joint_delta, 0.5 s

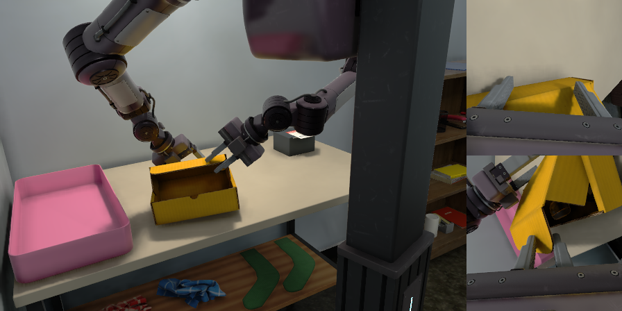R joints 18 29 -99 113 55 -46 -71, 317 53 168, 67 38 -63, -55 -32 -77, 24. L joints 57 22 -92 60 -46 16 -97, 482 7 83, -11 -59 -80, -61 -59 52, 92. Torso joints 932. Base. Camera -373 616 500, 70 -63 -33, -68 -73 -5

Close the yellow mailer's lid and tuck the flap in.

R502496516492485468508496 L497504502507498497507499 B500500500
